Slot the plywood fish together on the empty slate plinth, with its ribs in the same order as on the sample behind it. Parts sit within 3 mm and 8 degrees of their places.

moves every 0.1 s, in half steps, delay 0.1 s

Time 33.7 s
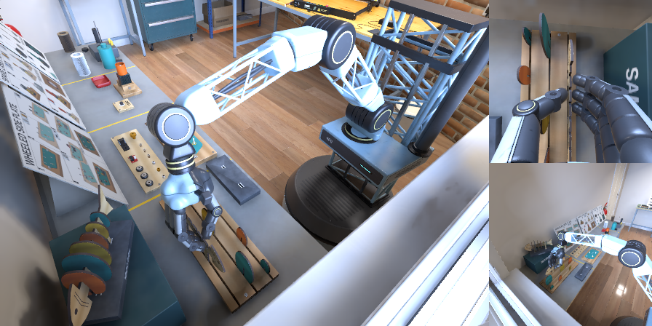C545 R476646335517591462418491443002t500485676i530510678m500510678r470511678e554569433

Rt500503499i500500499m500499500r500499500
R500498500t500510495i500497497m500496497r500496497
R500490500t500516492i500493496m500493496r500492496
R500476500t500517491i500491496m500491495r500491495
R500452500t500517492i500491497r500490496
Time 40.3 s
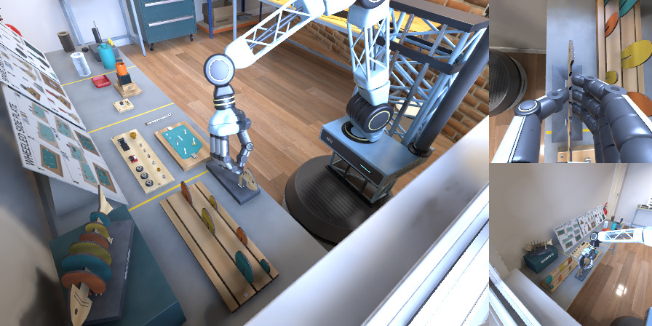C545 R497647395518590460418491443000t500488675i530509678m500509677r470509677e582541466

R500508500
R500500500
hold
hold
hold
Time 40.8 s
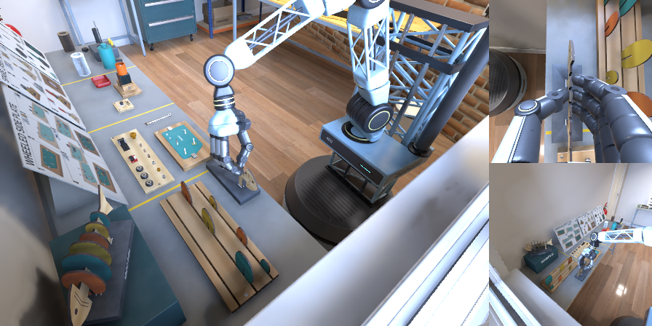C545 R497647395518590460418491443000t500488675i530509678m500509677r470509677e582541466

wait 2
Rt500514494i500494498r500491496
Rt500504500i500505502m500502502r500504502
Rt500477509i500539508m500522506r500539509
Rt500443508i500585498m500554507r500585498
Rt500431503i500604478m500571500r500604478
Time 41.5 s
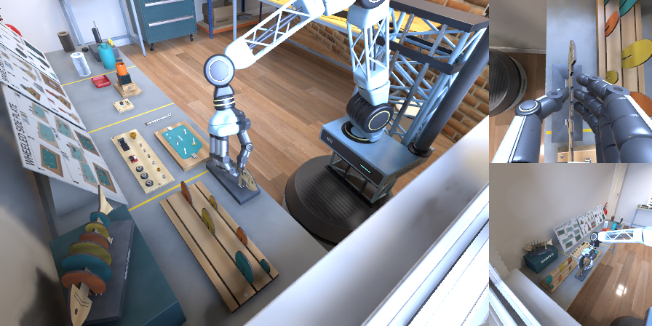C545 R497647395518590460418491443038t500470683i530546686m500531684r470546686e582541466

Rm500548498
Rt500466492m500534492
Rt500480493i500513489m500516495r500514489
Rt500487495r500506495
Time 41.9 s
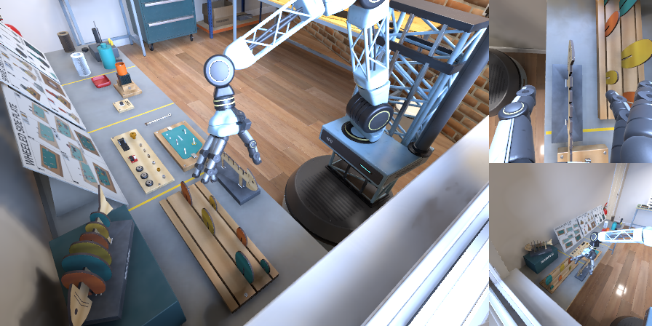C545 R497647395518590460418491443148t500415679i530622660m500586679r470621660e582541466

Rt500491497i500504497
Ri500503497
R500498500t500500499i500504497m500499500
R495490497500508500500t500506500m500495500
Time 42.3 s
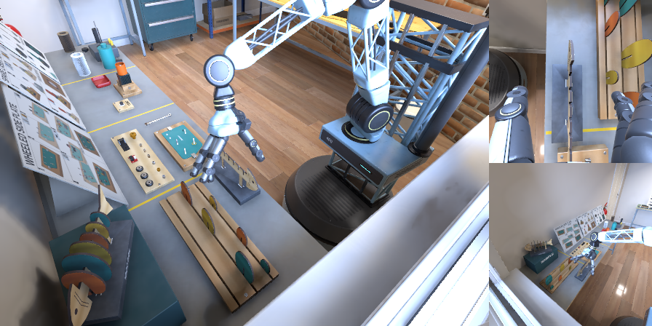C545 R497647395518590460418491443152t500407676i530624658m500590678r470625657e582541466

R488476492499518502500t500509500m500492500
R476452487501534504500t500510499m500490499
R466432480501548504500t500510499m500490499
R461424477501554504500t500509499m500490499
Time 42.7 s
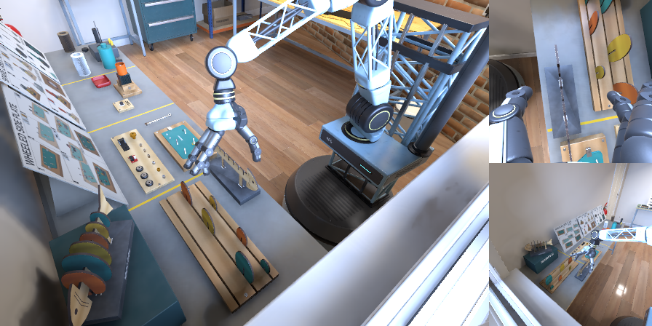C545 R492638392507590457407490464135t500419676i530624658m500578678r470625657e587539466

R457432476501558504500t500507500m500490500
R457450474502558507500t500506500m500490500
R458470472502558507500t500506500m500489500
R458488472502558507500t500507499m500489500
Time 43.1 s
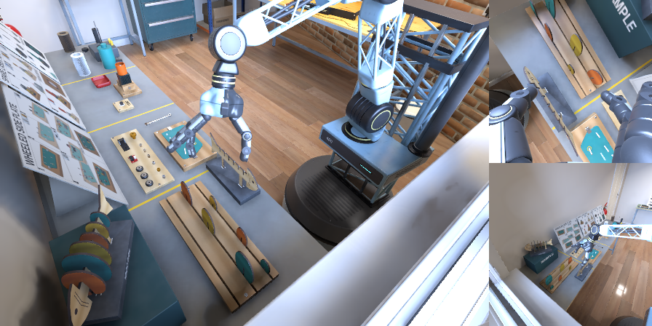C545 R482627386486591460401487506115t500427676i530624658m500565678r470625657e592537464

R457498474505558505500t500508499m500488500
R458502472505558505500t500508500m500488501
R456502472505556505500t500508500m500488500
R460502473505556505500t500509500m500495500
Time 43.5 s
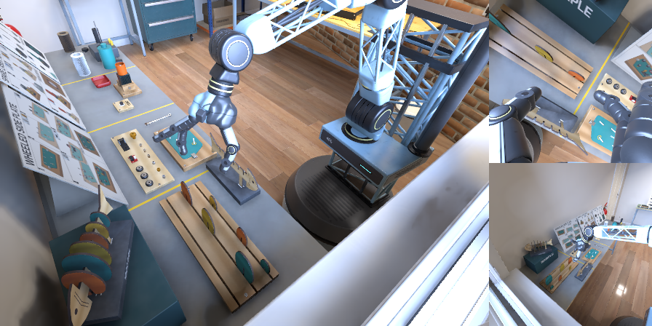C545 R473626381469591473413485547093t500435676i530624658m500551678r470625657e592539456

R458508472505556503500t500509500m500495500
R462518473505550503500t500510500
R466532479505542503500t500510500
R479540486505528503500t500499500m500498500
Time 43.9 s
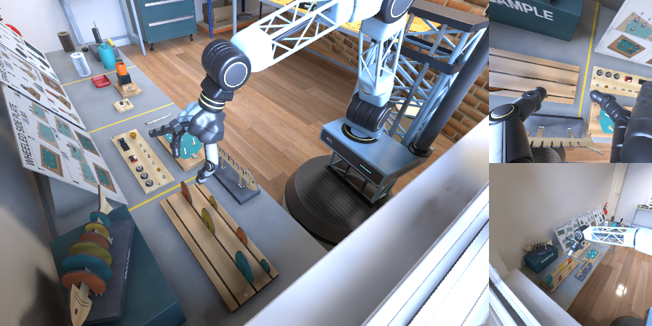C545 R464629376461591489436482575078t500446676i530624658m500547678r470625657e588544443

R489546495504514501500t500504500i500499500m500489499r500497503
R496536499t500502500i500501499m500500499r500500499
R499524502t500505500i500502498m500502500
R502510501t500504500i500503497r500501499
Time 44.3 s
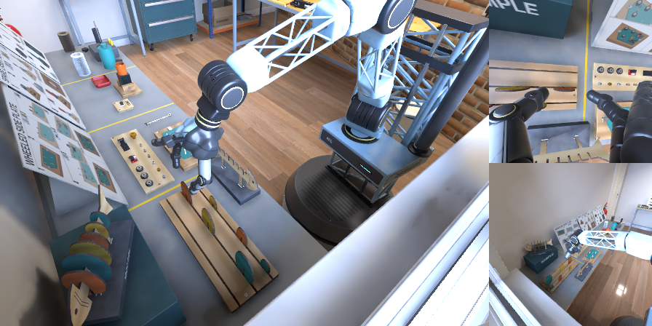C545 R463637375460591493441480578072t500448676i530621660m500544678r470622660e586546439

Ri500504496
R500500500i500505496r500503497
Ri500503497r500504496
Ri500504496
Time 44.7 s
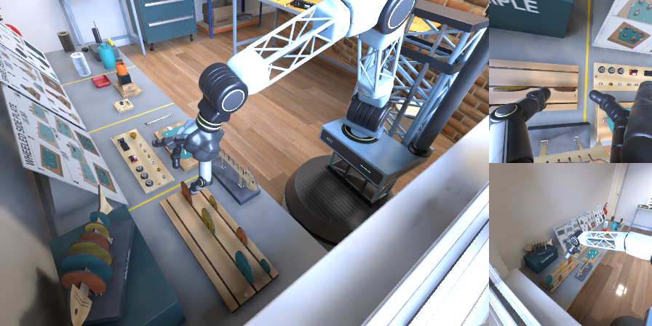C545 R463638375460591493441480578072t500451676i530623658m500546678r470621660e586546438

R500506500i500501499
R499516498
R499534496
R499548496498498501500
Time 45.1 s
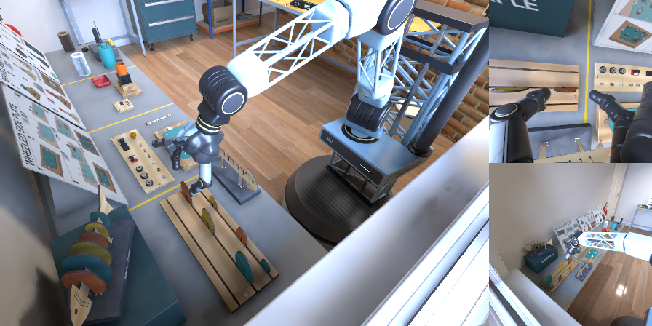C545 R463641375460591493441480578072t500451676i530625657m500546678r470621660e585547437

R499558498
R500558500t500501500m500499500r500503497
R500546500t500505500m500495500
R500528500t500508500m500492500
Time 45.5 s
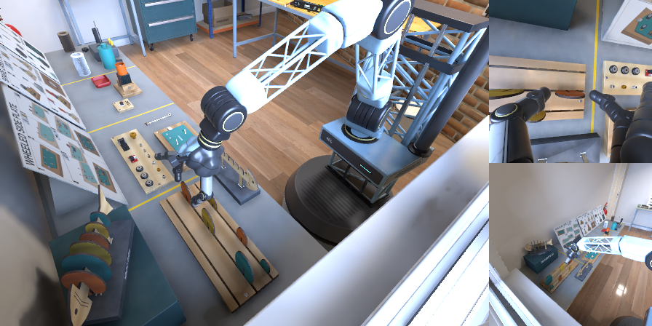C545 R463653374460591492440481578070t500452676i530625657m500545678r470621661e583549435

R500514500t500511500m500490500r500504496
Rt500510500m500495500
Rt500505500m500495500
Rt500504499i500499501m500491498r500504497
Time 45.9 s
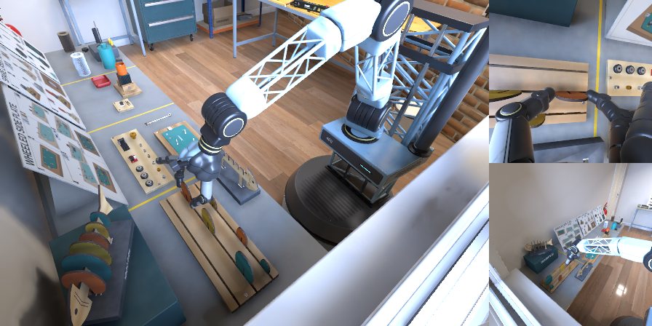C545 R463655374459591491441481578055t500460676i530625657m500539678r470620661e583549435

Rt500510497i500494505m500479494r500500499
Rt500518495i500493506m500469490r500496503
R499490502t500519495i500492506r500492506
R499478502t500521495i500492506m500470492r500492506
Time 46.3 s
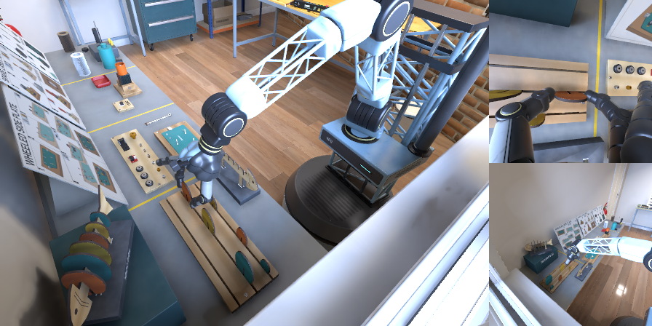C545 R462654374459591491441481578052t500460676i530618663m500536677r470617663e583549435

R502456501i500492506r500492506
R506436502500496500500t500520495i500492505r500492505
R515416506500482500500i500492505r500492505
R530410512501466498500i500492505m500470491r500492505
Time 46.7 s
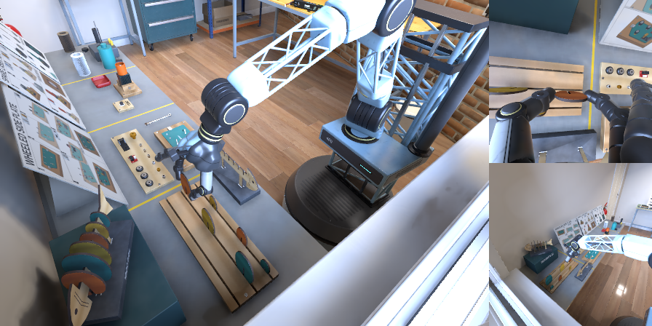C545 R464641375460591489436481575052t500461676i530608669m500536678r470607670e586546440

R543418518501452498500i500492505r500492505
R549430519499444498500i500492505r500492504
R553452520499440496500
R553472518499438496500
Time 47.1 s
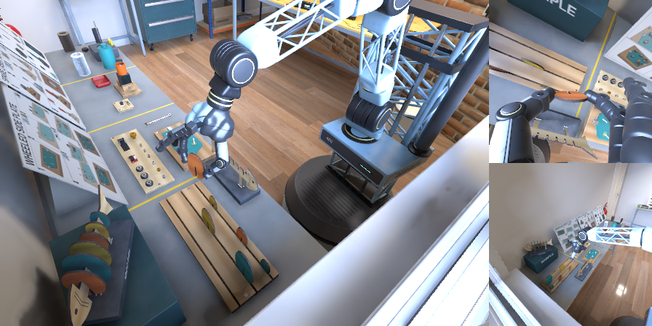C545 R474626379468591475412481544052t500461676i530599675m500536678r470598675e593539455

R553490518499438496500i500499500r500497501
R554498521497436495500
R556502521499436496500
R554500521499436496500i500498501
